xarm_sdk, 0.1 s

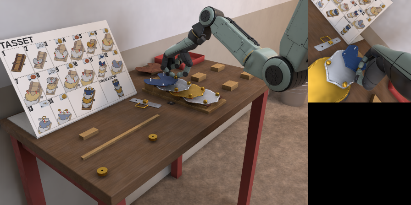R 604 2 851, 0 0 -100, 88 48 0, 0, tips 22 41 129, 25 67 131, 8 54 76, -14 52 68. Base. Camera -190 783 1277, 69 -58 -43, -65 -76 -1
arm.set_servo_cartesian([604.0, 1.9, 850.9, -179.8, 0.1, 118.6])
arm.set_gripper_position(1)
arm.move_thumb(22.0, 40.9, 128.8)
arm.move_index(24.5, 66.6, 131.2)
arm.move_middle(8.1, 53.7, 75.7)
arm.move_ring(-14.1, 51.8, 67.8)
base.move(0.0, 0.0, 0.0)

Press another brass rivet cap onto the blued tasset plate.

arm.set_servo_cartesian([603.3, 2.6, 848.9, -179.8, 0.0, 118.6])
arm.set_gripper_position(0)
arm.move_thumb(23.8, 52.8, 122.9)
arm.move_index(26.7, 55.6, 125.4)
arm.move_middle(8.1, 53.8, 75.6)
arm.move_ring(-14.1, 51.9, 67.8)
base.move(0.1, 0.0, 0.0)
